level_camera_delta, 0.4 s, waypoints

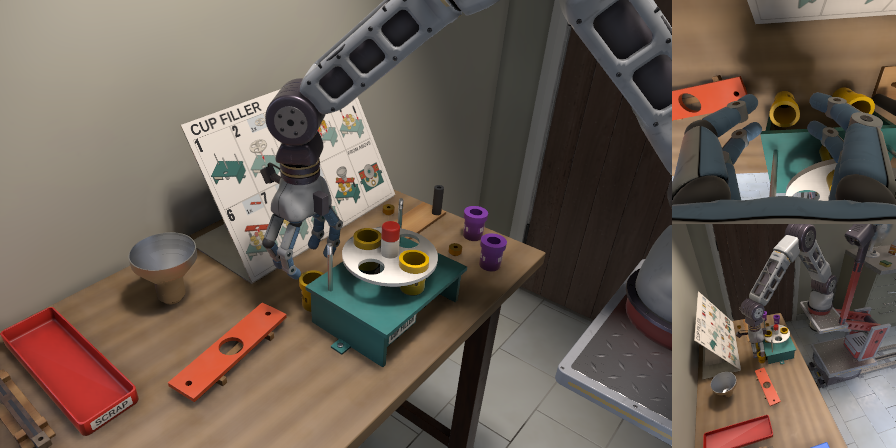R -56 562 766, 0 100 0, 70 0 72, 57, tips 19 -36 146, 18 37 146, -18 37 146, -18 -36 146. Base. Camera 657, 0 55 84, 100 1 0

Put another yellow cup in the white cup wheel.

R500535498500500500501t500500500i500500500m500501500r500500500
